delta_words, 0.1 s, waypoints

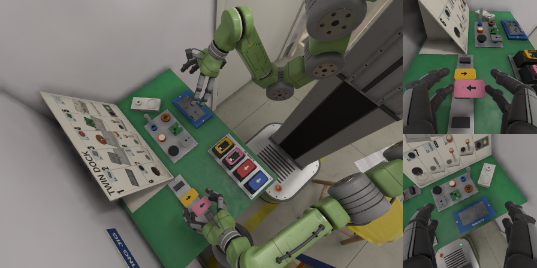R -47 620 424, -52 84 -18, -26 6 97, 126, tips 18 -74 147, 18 74 147, -18 74 147, -18 -74 147. L -22 711 32, -50 64 58, 76 0 65, 76, tips 18 46 147, 18 -46 147, -18 -38 147, -18 38 147. Base. Camera 798, -2 93 36, 100 3 0

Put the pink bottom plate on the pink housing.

R right 0 tipaway 0i500500500m500500500 L right 30 up 17 away 43 tipaway 0t500500500i500500500m500510499r500489499 B500500500
